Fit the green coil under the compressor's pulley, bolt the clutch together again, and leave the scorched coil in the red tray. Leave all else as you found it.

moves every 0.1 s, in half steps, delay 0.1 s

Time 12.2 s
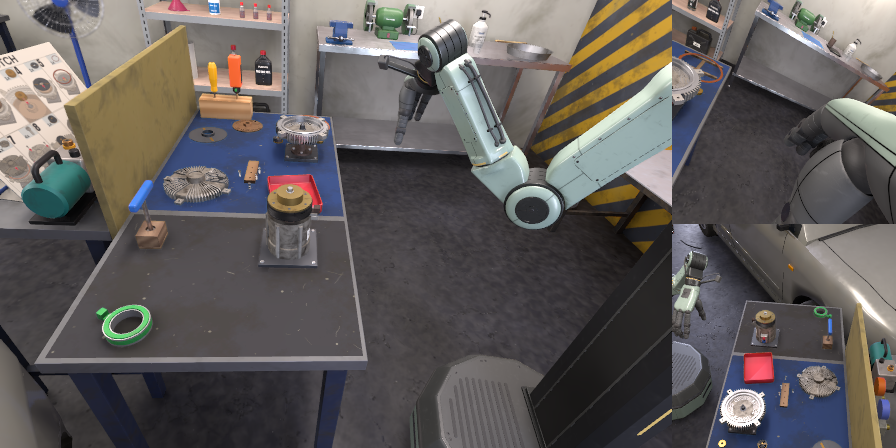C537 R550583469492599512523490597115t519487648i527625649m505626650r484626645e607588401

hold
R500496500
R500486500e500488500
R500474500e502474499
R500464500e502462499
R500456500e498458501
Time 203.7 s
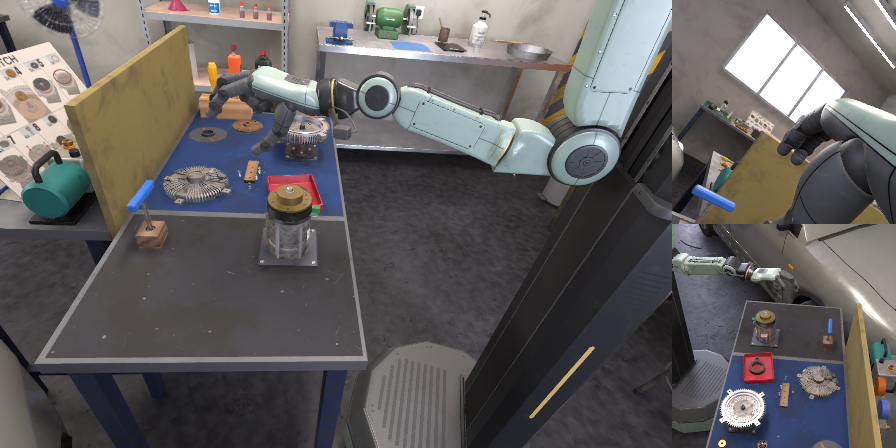C537 R462569411434574509427433511080t519506649i531605650m508606650r487548579e606556390

R498502501
hold
hold
hold
hold
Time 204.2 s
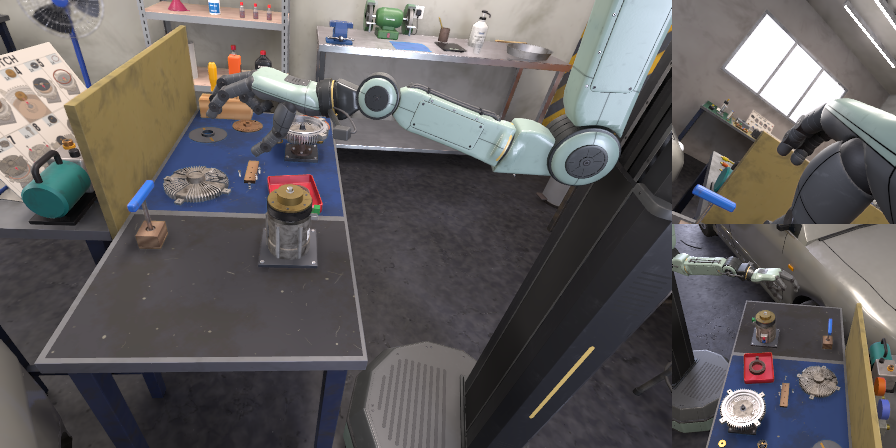C537 R461569411434574509426433511080t519506649i531605650m508606650r487548579e606556390

hold
hold
hold
hold
hold
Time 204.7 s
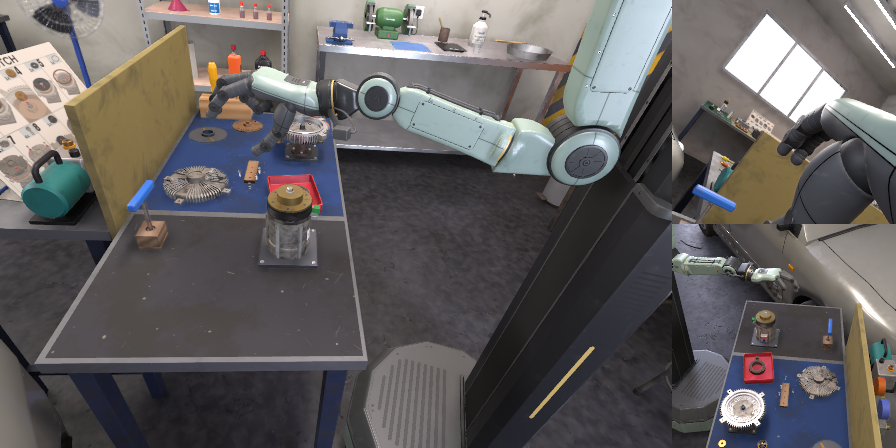C537 R461569411434574509426433511080t519506649i531605650m508606650r487548579e606556390

hold
hold
hold
hold
hold
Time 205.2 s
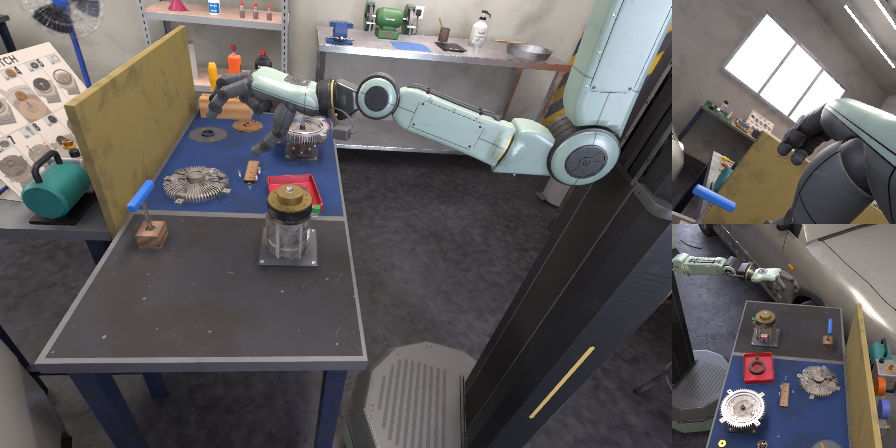C537 R461569411434574509426433511080t519506649i531605650m508606650r487548579e606556390

done
